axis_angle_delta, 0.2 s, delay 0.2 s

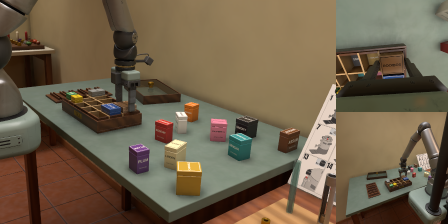R 452 60 66, 0 0 -100, 4 -100 0, 68. Base. Camera -101 -936 411, 56 77 -31, 81 -58 4

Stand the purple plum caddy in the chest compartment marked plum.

position: -0.7 -1.6 3.4; rotation: -0.01 -0.02 -1.00 4.4; gripper: 5.0
base: 0.0 0.0 0.0
